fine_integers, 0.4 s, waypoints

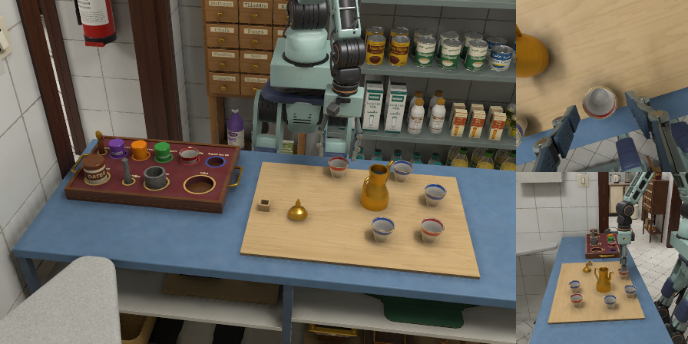R 423 119 91, 0 -1 -100, -6 -100 1, 72. Base. Camera 1681 76 904, -81 -11 -58, -14 99 0
42294,11880,9138,31314,-993,32,7193,0,0,0

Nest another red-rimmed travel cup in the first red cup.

42332,12219,8629,31390,-1007,76,7194,4,-2,0
